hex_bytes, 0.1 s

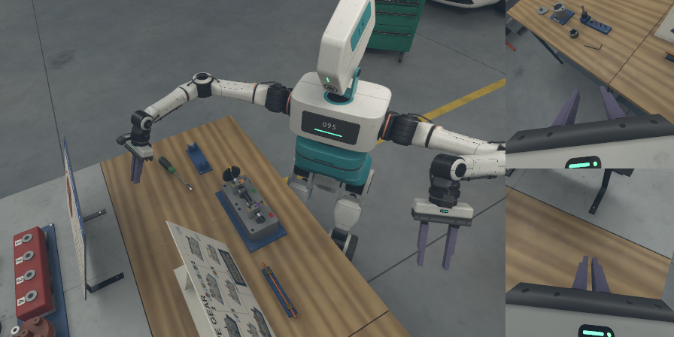R -520 976 864, -31 90 -30, -70 0 71, 9. L 440 833 409, -6 82 -57, -96 10 25, 50. Base. Camera 1025, -4 73 68, 100 5 0

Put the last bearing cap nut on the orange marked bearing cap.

7B27227698567F6752FFF8008008008008008009C4800800800
